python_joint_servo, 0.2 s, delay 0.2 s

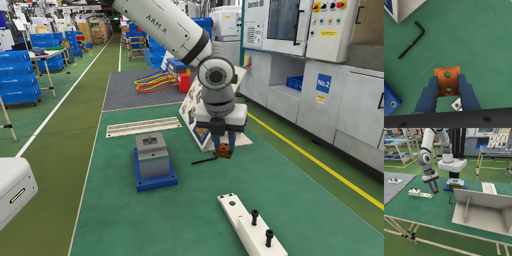R joints -15 40 91 26 39 -73, 657 228 116, 13 32 -94, 94 -34 1, 28. Torso joints 512. Base. Camera 598 -315 405, -4 91 -40, 100 2 -4
arm.servo_j([-0.269, 0.703, 1.591, 0.449, 0.680, -1.281])
arm.gripper.move(0.028)
torso.move(0.512)
base.move(0.000, 0.000, 0.000)

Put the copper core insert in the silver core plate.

arm.servo_j([-0.368, 0.546, 1.808, 0.493, 0.707, -1.537])
arm.gripper.move(0.000)
